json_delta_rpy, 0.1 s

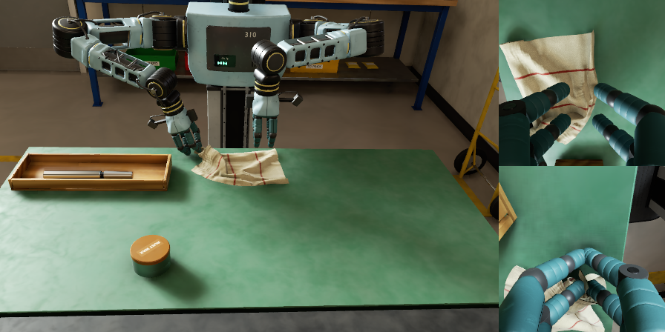R 345 -134 24, 0 34 -94, -99 10 4, 0, tips 18 -2 131, 19 6 133, -19 11 131, -19 -3 131. L 462 61 131, 0 0 -100, 100 0 0, 23, tips 18 19 131, 19 -20 131, -19 -20 131, -19 19 131. Base. Camera 1448 -42 706, -83 6 -56, 4 100 4

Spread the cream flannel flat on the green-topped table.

{"right": {"grip": 0.01}, "left": {"position": {"x": -0.2, "y": -12.0, "z": -4.8}, "rotation": {"roll": 0.0, "pitch": 0.0, "yaw": -3.0}, "grip": 0.24}}
